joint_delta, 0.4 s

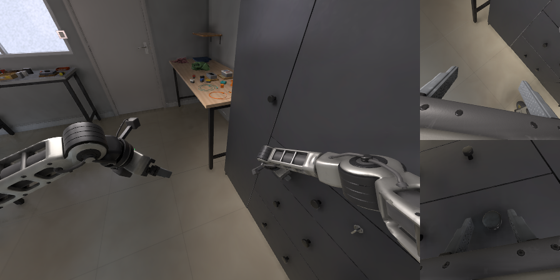R joints 70 15 -114 45 -127 68 -63, 597 -288 74, 29 -58 -76, 89 45 -1, 62. L joints 31 63 -35 133 -124 77 30, 414 216 271, 48 -22 -85, -42 -91 0, 110. Torso joints 444. Base. Head 6 39. Camera 125 9 628, 77 8 -63, 10 -100 0

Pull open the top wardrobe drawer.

R487492503451506471472500 B500500500
